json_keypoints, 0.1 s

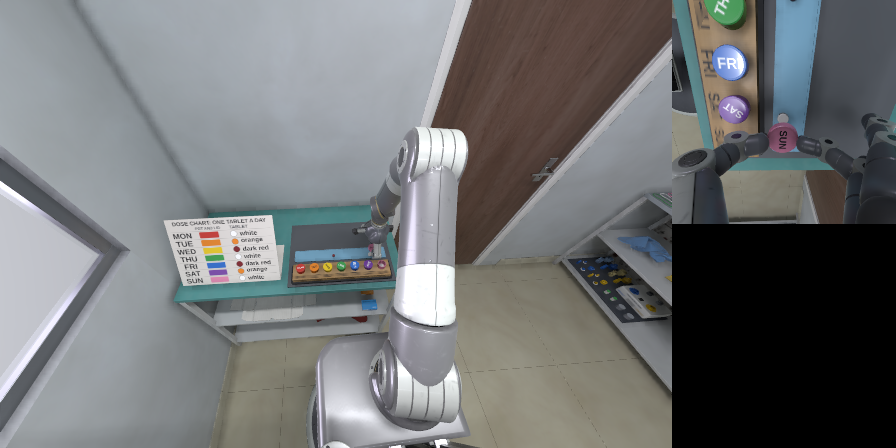R 584 -75 81, 6 -1 -100, 100 -3 6, 32, tips 0 -30 158, 30 106 170, 0 25 160, -30 114 166. Base. Camera 17 149 920, 65 -6 -76, -10 -100 0
{"arm": {"points": [576.7, -74.2, 201.0, 557.5, -74.3, 79.7, 609.5, -75.8, 82.7], "thumb": [0.0, -30.2, 158.3], "index": [30.3, 106.5, 170.3], "middle": [0.0, 25.3, 160.4], "ring": [-30.3, 113.7, 166.1]}, "base": [0.0, 0.0, 0.000]}

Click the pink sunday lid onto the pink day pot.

{"arm": {"points": [538.5, -94.0, 201.0, 525.9, -94.4, 80.3, 563.0, -95.5, 82.1], "thumb": [0.0, -20.7, 154.3], "index": [30.3, 103.5, 172.0], "middle": [0.0, 9.8, 153.4], "ring": [-30.3, 108.8, 169.0]}, "base": [0.2, 0.0, 0.000]}
